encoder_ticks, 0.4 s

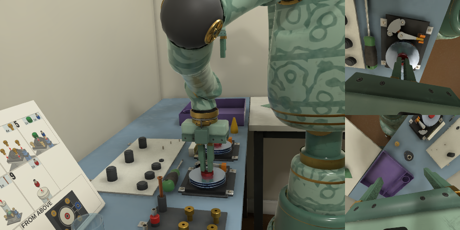R joints 104 28 -101 103 -111 97 -127, 434 -88 295, -1 2 -100, 15 99 2, 110. L joints 5 78 -56 133 60 -75 -166, 194 332 50, 0 0 -100, -94 -35 0, 8. Torso joints 419. Base. Camera -216 918 380, 64 -73 -25, -76 -64 -7
3230,2361,902,3219,785,3154,602,110,2108,2939,1407,3563,2729,1197,158,8,419,0,0,2048

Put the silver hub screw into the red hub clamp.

3232,2361,903,3219,786,3155,601,110,2046,2933,1477,3568,2737,1182,492,23,417,0,0,2048
